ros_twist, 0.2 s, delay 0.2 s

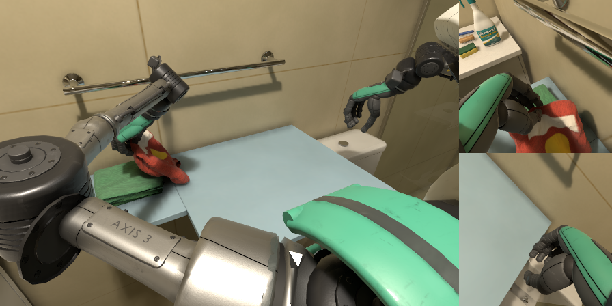R 437 -279 141, 0 -1 -100, 98 19 -1, 24, tips 15 27 124, 21 66 125, 4 66 126, -13 67 122, -28 69 110. L 633 306 139, 44 -8 -90, -15 -99 1, 0, tips 14 -44 122, 21 -58 125, 4 -58 125, -12 -60 120, -28 -54 109. Base. Camera 7 336 467, 76 -37 -54, -44 -90 0

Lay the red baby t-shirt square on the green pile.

right_twist: {linear: {x: 0.000, y: 0.000, z: 0.000}, angular: {x: 0.00, y: 0.00, z: 0.00}}
right_gripper: {position: 0.024}
right_thumb: {thumb_x: 0.000, thumb_y: 0.000, thumb_z: 0.000}
right_index: {index_x: 0.000, index_y: 0.000, index_z: 0.000}
right_middle: {middle_x: 0.000, middle_y: 0.000, middle_z: 0.000}
right_ring: {ring_x: 0.000, ring_y: 0.000, ring_z: 0.000}
right_little: {little_x: 0.000, little_y: 0.000, little_z: 0.000}
left_twist: {linear: {x: -0.002, y: 0.054, z: -0.035}, angular: {x: -0.04, y: -0.02, z: -0.02}}
left_gripper: {position: 0.000}
left_thumb: {thumb_x: 0.000, thumb_y: 0.000, thumb_z: 0.000}
left_index: {index_x: 0.000, index_y: 0.000, index_z: 0.000}
left_middle: {middle_x: 0.000, middle_y: 0.000, middle_z: 0.000}
left_ring: {ring_x: 0.000, ring_y: 0.000, ring_z: 0.000}
left_little: {little_x: 0.000, little_y: 0.000, little_z: 0.000}
cmd_vel: {linear: {x: 0.000, y: 0.000}, angular: {z: 0.00}}
